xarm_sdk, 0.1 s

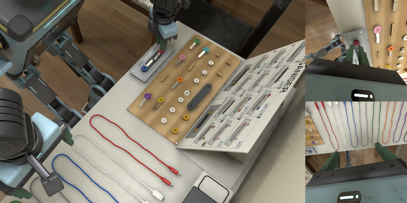R 425 -345 271, 0 1 -100, 0 -100 -1, 110. L 370 184 53, -1 0 -100, 84 -55 0, 16. Base. Camera 660 -363 813, -23 40 -89, 84 53 2
right.set_servo_cartesian([425.3, -344.7, 271.5, -179.5, -0.1, 0.1])
right.set_gripper_position(850)
left.set_servo_cartesian([369.6, 184.0, 52.8, -179.8, 0.4, 56.6])
left.set_gripper_position(122)
base.move(0.0, 0.0, 0.0)

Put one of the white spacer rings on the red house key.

right.set_servo_cartesian([425.3, -344.6, 271.5, -179.5, -0.1, 0.1])
left.set_servo_cartesian([369.6, 183.7, 47.0, -179.9, 0.4, 56.7])
left.set_gripper_position(70)
